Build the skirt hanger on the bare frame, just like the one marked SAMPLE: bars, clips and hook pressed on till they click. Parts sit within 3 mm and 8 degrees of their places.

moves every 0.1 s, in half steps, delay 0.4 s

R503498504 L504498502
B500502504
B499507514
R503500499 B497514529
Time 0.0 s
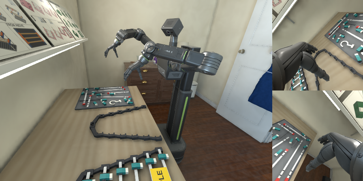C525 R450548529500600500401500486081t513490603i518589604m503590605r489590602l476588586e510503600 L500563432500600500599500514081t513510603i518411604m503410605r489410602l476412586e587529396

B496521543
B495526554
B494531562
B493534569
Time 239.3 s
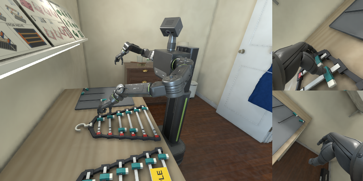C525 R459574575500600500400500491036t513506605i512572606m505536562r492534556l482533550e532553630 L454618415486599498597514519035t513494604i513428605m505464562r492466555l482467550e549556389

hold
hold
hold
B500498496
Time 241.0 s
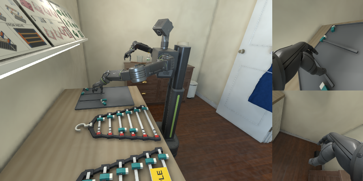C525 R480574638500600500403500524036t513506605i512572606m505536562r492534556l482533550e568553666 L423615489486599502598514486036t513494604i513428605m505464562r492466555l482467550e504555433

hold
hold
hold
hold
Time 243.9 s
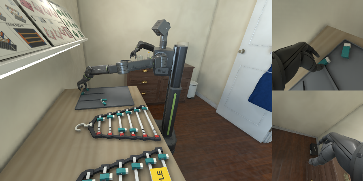C525 R495574661500600500407500538036t513506605i512572606m505536562r492534556l482533550e585553677 L387618501499600500599500513015t512480604i513441605m505464563r492466556l482467550e480558477

L502526505
L504518502
L509506500
L514502499e502492488
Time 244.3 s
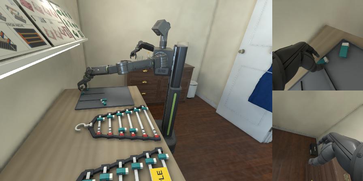C525 R495574661500600500407500538036t513506605i512572606m505536562r492534556l482533550e585553677 L387620502501600500599500512015t512480604i513441605m505464563r492466556l482467550e479559479

L518500500
L520500501
L518500500i499502500
L516500499
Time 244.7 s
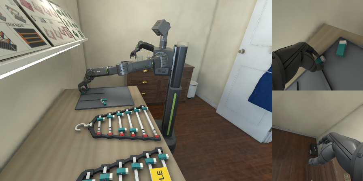C525 R495574662500600500407500538036t513506605i512572606m505536562r492534556l482533550e585553677 L387624503501600500599499512016t512480604i513440606m505464563r492466556l482467550e479562480

L508500498i500501500
L501502498
L498504499
L498506499t500497500i500504500
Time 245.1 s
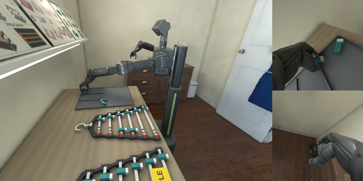C525 R495574661500600500407500538036t513506605i512572606m505536562r492534556l482533550e585553677 L390624503501600500599499512015t512480604i512441606m505464562r492466556l482467550e480560477

L501504498t500495500i500506500
Li500506500
L504500497t500496500i500506500
Lt500496500i500506500
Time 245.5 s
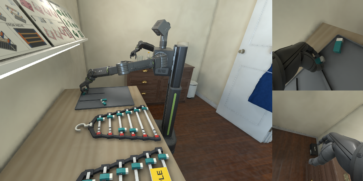C525 R495574661500600500407500538036t513506605i512572606m505536562r492534556l482533550e585553677 L390624503501600500599499512015t512480604i513441606m505464562r492466556l482467550e480560476

Lt500499500i500503499
Lt500495498i501507497m500500499r500500499l501500499
Lt501490497i502511496m500500497r500500497l501500498
Lt501488496i502512496
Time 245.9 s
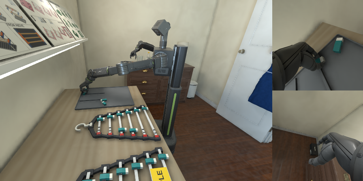C525 R495574661500600500407500538036t513506605i512572606m505536562r492534556l482533550e585553677 L390625503501600500599499512008t513476605i513447606m505464562r492466556l482467550e480560477

L503492499m500500497l501500498
L503482499t501488496m500500497r500500498l501500498
L508460506t501488497r500500498
L516444517m500500497r500500498l500500498
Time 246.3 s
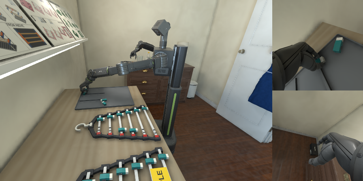C525 R495574662500600500407500538036t513506605i512572606m505536562r492534556l482533550e585553677 L390625503501600500599499512007t513475604i513449605m505463561r492466554l482467549e480560477

L531442544
L548454568m500500497r500500498l500500498
L564472593e498476499
L573486606e493482514
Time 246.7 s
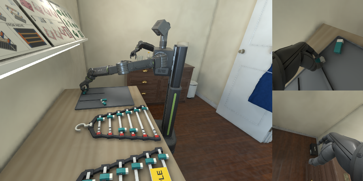C525 R495574661500600500407500538036t513506605i512572606m505536562r492534556l482533550e585553677 L391621504501600500599499512006t513475604i513449605m505463558r492467552l483467547e480559475

L569496600m500499498r500499498l500499499e494486520
L560498584
L541500556
L524500531
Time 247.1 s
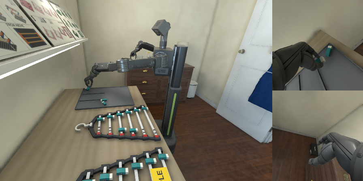C525 R495574661500600500407500538036t513506605i512572606m505536562r492534556l482533550e585553677 L399614516500600500599500512006t513475604i513449605m505463555r492467550l483467545e481554473

hold
Lr499499499l500499499
L503500499
hold
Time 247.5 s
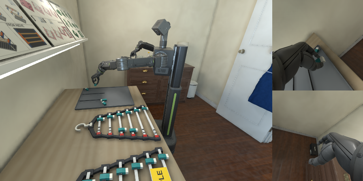C525 R495574662500600500407500538036t513506605i512572606m505536562r492534556l482533550e585552677 L408614530500600500599500512007t513475604i513449605m506462553r492466548l482466544e480552476

hold
B500502503
B501507510
B502514521
B504521533
B504528543
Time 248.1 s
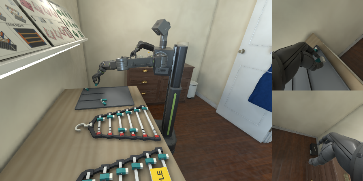C525 R495574662500600500407500538036t513506605i512572606m505536562r492534556l482533550e585552677 L409614531501600500599499512007t513475604i513449605m506462553r491465547l482465543e479552476

B505535552
B505540561
L504496497 B505544568
B505548573
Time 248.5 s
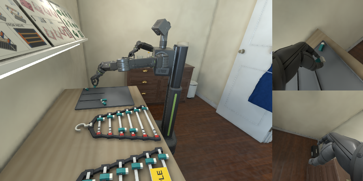C525 R487575652500600500405500532036t513506605i512572606m505536562r492534556l482533550e576552672 L409614516501600500598499518007t513475604i513449605m506462553r491465547l482465543e482552465

B506550576
B506551578
B506551578
B505550576
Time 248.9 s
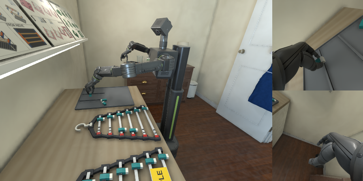C525 R466574617500600500401500515036t513506605i512572606m505536562r492534556l482533550e551552653 L414614470501600500594499535007t513474604i513449605m506462553r491465547l482465543e495552433

B505548573
B505545569
B505541562
B505536554
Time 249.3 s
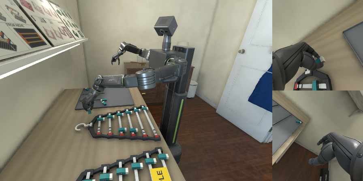C525 R449574567500600500400500491036t513506605i512572606m505536562r492534556l482533550e523552622 L432614412501600500583499556007t513474604i513449605m506462553r491465547l482465543e520552395

B504529545
B503522535
B502516524
B501509513
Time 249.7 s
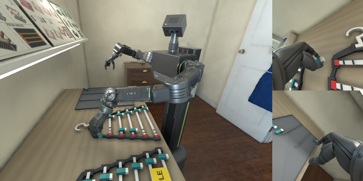C525 R445574520500600500404500471036t513506605i512572606m505536562r492534556l482533550e505552590 L461614365501600501570499572007t513474604i513449605m506462553r491465547l482465543e550552367

hold
hold
hold
hold
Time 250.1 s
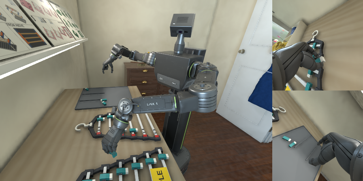C525 R446574495500600501408500460036t513506605i512572606m505536562r492534556l482533550e498552571 L479614343500600501561499579007t513474604i513449605m506462553r491465547l482465543e568552355

hold
hold
hold
hold
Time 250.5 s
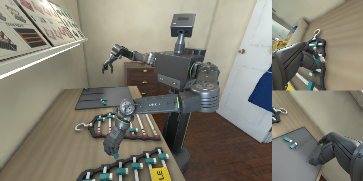C525 R446574495500600500409500459036t513506605i512572606m505536562r492534556l482533550e498552570 L480614342501600500561499580007t513474604i513449605m506462553r491465547l482465543e569552355

L505498503500504500500
L510498507500510500500
L518498517500524500500
L528498528502538501500
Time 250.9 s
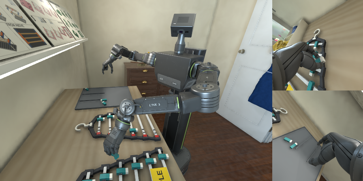C525 R446574494500600500409500459036t513506605i512572606m505536562r492534556l482533550e498552570 L480614342501600500561499580007t513474604i513449605m506462553r491465547l482465543e569552355

L539498541502556501500
L547498552502570501500
L553498558502578501500e567488476
L555500559502580501500
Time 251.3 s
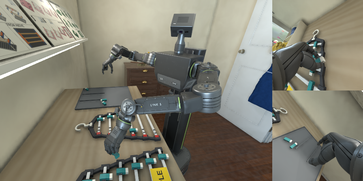C525 R446574494500600500409500459036t513506605i512572606m505536562r492534556l482533550e498552570 L481614343501600500565499576007t513474604i513449605m506462553r491465547l482465543e571552354

L556500561502580501500
L554500560503582499500
L554498560503582499500
L554498560503582499500
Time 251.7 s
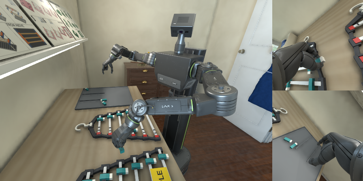C525 R446574494500600500409500459036t513506605i512572606m505536562r492534556l482533550e498552570 L489614352501600500589499545007t513474604i513449605m506462553r491465547l482465543e582551349

L554498560503582499500
L554498560503582499500
L554498560503582499500e512512499
L554498560503582499500
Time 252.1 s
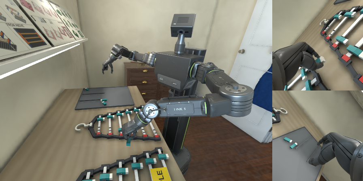C525 R446574494500600500409500459036t513506605i512572606m505536562r492534556l482533550e498553570 L498614362501600500600499497007t513474604i513449605m506462553r491465547l482465543e591550347

L554498560503582499500
L553500562503582499500
L549502557501576498500
L544508550501566498500
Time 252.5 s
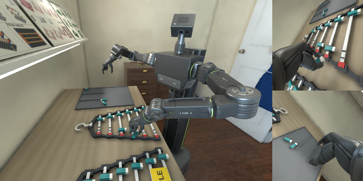C525 R446574494500600500409500459036t513506605i512572606m505536562r492534556l482533550e498552570 L507614373502600500587498450007t513474604i513449605m506462553r491465547l482465543e596551346

L533518536501548498500e480508503
L522530523501532498500
L512528511
L507520504
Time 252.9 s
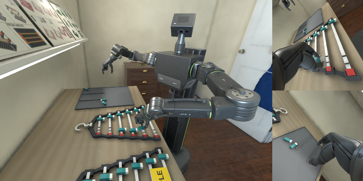C525 R446574494500600500409500459036t513506605i512572606m505536562r492534556l482533550e498552570 L516614383502600499553498415007t513474604i513449605m506462553r491465547l482465543e596554346

hold
L502502501
hold
hold
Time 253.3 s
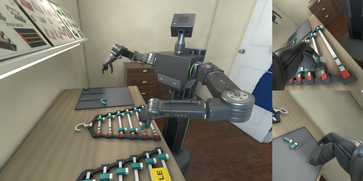C525 R446574494500600500409500459036t513506605i512572606m505536562r492534556l482533550e498552570 L521618388503600499532498405007t513474604i513449605m506462553r491465547l482465543e593556347

hold
L501500494500504500500
L501504489500508500500
L500508491500508500500
L502512496
L503512499
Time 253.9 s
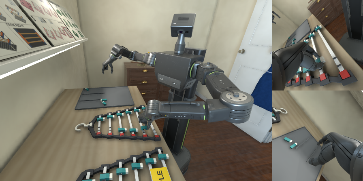C525 R446574494500600500409500459036t513506605i512572606m505536562r492534556l482533550e498552570 L521619389503600499531498405007t513474604i513449605m506462553r491465547l482465543e593556347

L503514499
L502512501
L502512501t500491497i501508497r500499500
Lt500497499i500503499
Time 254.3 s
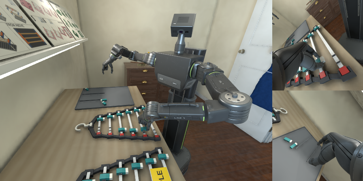C525 R446574494500600500409500459036t513506605i512572606m505536562r492534556l482533550e498552570 L520620387503600499528498404007t513474604i513449605m506462553r491465547l482465543e592557347

Lt500501500i500499500r500501500
Lt500501500i500499500r500501500
Lt500502500i500498500
Lt500502500i500498500
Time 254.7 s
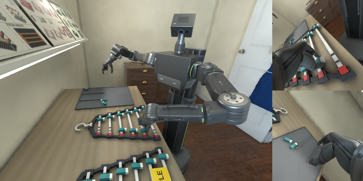C525 R446574494500600500409500459036t513506605i512572606m505536562r492534556l482533550e498552570 L520623387503600499527498404007t513475604i513449605m506462553r491465547l482465543e592559347

Lt500504500i500497500
Lt500502500i500497500m500500502r500500501l500500501
Li500497500m500500505r500501505l501502502
Ll500501504
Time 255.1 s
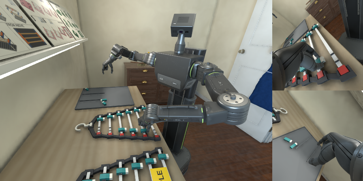C525 R446574494500600500409500459036t513506605i512572606m505536562r492534556l482533550e498552570 L521623387503600499528498404010t513476604i513447605m506462553r492465547l482465543e592559348

Lm500500505r500500503l500501503
Lm500500502r500500502
Lm500500502r500500502l500500501
Lm500500502l500500501
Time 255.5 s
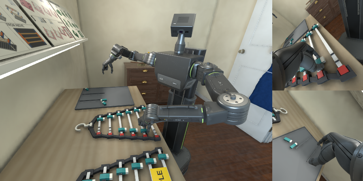C525 R446574494500600500409500459036t513506605i512572606m505536562r492534556l482533550e498552570 L521623387503600499528498404014t512479604i513443605m506462555r492466549l482466544e592559348

Lr500500502l500500501
Ll500500501
Lm500500501r500500502l500500501
L503492499r500500501l501500501
L503484499504500502500m500500501l501500501
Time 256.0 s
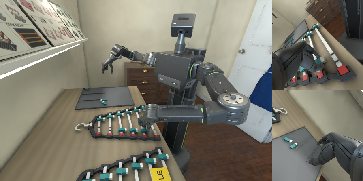C525 R446574494500600500409500459036t513506605i512572606m505536562r492534556l482533550e498552570 L521623387503600499528498404014t512479604i513442605m506463560r492466554l482467548e592559348

L503478499507500504500
L499478502511500506500m500501501l500500501
L488484510514500507500
L477490517516500508500
L475496518516500508500
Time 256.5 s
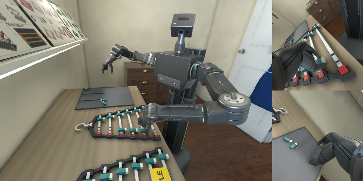C525 R446574494500600500409500459036t513506605i512572606m505536562r492534556l482533550e498552570 L521622387502600500528499404014t512479604i513442605m506463561r492466555l482467549e592559347

L480500517512500507500
L491510509
L497516505
L502522501
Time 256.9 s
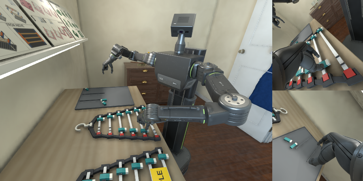C525 R446574494500600500409500459036t513506605i512572606m505536562r492534556l482533550e498552570 L518619389498600508527509404014t512479604i513442605m506464562r492466555l482467550e593560348

L502528501
L502528501
L501528503503500499500
hold
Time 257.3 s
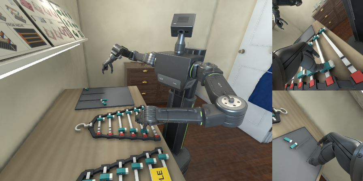C525 R446574494500600500409500459036t513506605i512572606m505536562r492534556l482533550e498552570 L515620391496599512527513405014t513479604i513442605m506464562r492466555l482467550e591562348

Lt499501502
hold
L503526504t498502503
L503518504e502506501
L503510504
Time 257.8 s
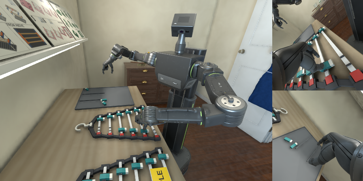C525 R447574494499600500409500459036t513506605i512572606m505536562r492534556l482533550e498552570 L515621390496599511528512405013t514478603i513442605m506464562r492466555l482467550e590563348

L503502504t498503501
L502494501
L502494501t498502500
hold
Lt500500499
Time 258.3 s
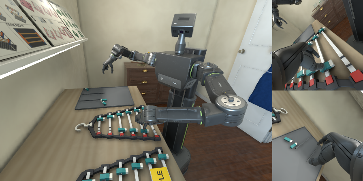C525 R446574494500600500409500459036t513506605i512572606m505536562r492534556l482533550e498552570 L515620391496599511527512405013t513478605i513442605m506464562r492466555l482467550e590562348

L504496500t501499499
hold
Rt500502500i500498500
R496500503t500508500i500493500 L503494499
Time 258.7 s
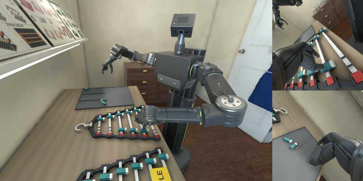C525 R446574494500600500409500459036t513506605i512572606m505536562r492534556l482533550e498552570 L515619391496599513527513405015t512480606i513442605m506464562r492466555l482467550e591562348

R487502507500498500500t500511500i500489500 L509484496500496500500
R465510520500492500500t500511500i500489500e506488506 L523460483498486499500
R440524532500488500500t500506499i501494499e506480506 L541436465498474499500
R409546547500482500500t502523494i503476493m500500498r500500498l500500499e504484505 L568416441496456498500
